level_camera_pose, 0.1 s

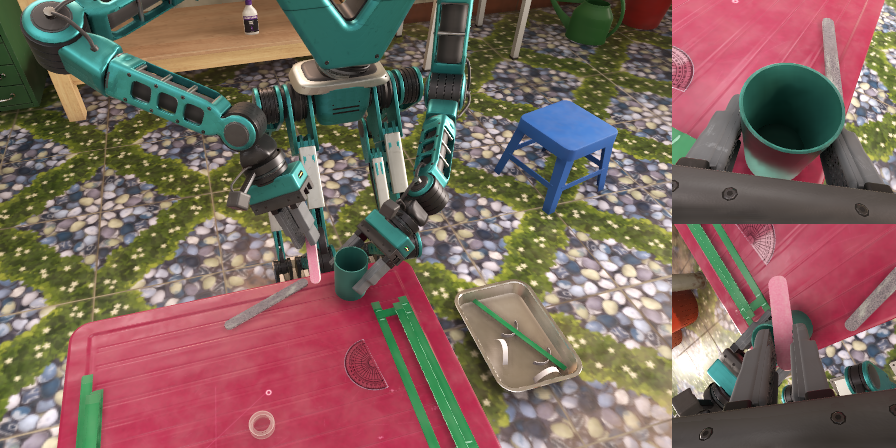R -50 612 587, 43 86 -27, -87 47 13, 17. L 25 729 603, -70 50 -51, -58 0 81, 62. Camera 1275, 0 70 71, 100 0 0
R488653397543586473413547513017 L506682401430550449442500581062

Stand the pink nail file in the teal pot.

R491650398542589481416546527008 L506682401430550449442500581054
